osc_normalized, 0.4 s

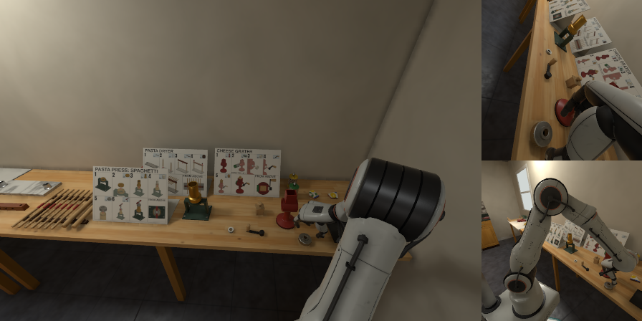R 473 -321 86, 15 -18 -97, 77 64 1, 48, tips 21 19 176, 21 114 178, 9 62 106, -14 57 94, -31 56 85. Base. Camera 27 131 813, 82 -23 -53, -27 -96 0

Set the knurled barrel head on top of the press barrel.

[-0.003, 0.000, -0.284, -0.003, 0.005, -0.001, 0.33, -0.001, 0.008, 0.000, 0.001, -0.007, 0.000, -0.006, 0.000, -0.001, 0.000, 0.000, 0.000, 0.000, 0.000, 0.000, 0.000, 0.000, 0.000]
